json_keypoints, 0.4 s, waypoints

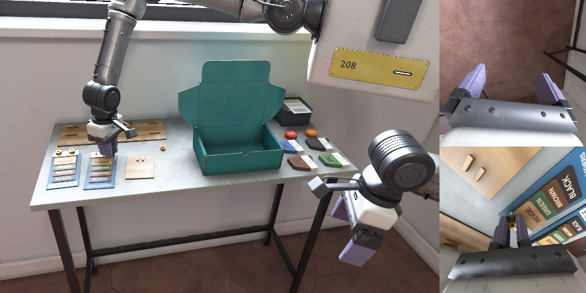R 196 -673 837, 0 0 -100, 99 -11 0, 15. L 443 -37 963, 2 -16 -99, -100 -9 0, 94. Base. Camera 900 -199 1395, -82 -16 -54, -25 97 8
{"right": {"points": [196.4, -672.8, 957.2, 178.8, -671.0, 837.2, 213.6, -675.0, 837.2]}, "left": {"points": [440.7, -18.0, 1081.5, 385.9, -41.9, 962.9, 499.5, -31.8, 963.2]}, "base": [0.0, 0.0, 0.000]}

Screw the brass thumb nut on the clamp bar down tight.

{"right": {"points": [196.3, -673.4, 951.7, 191.2, -664.7, 831.7, 201.0, -682.2, 831.7]}, "left": {"points": [440.7, -17.5, 1081.3, 385.9, -41.3, 962.7, 499.5, -31.2, 963.0]}, "base": [0.2, 0.1, 0.000]}
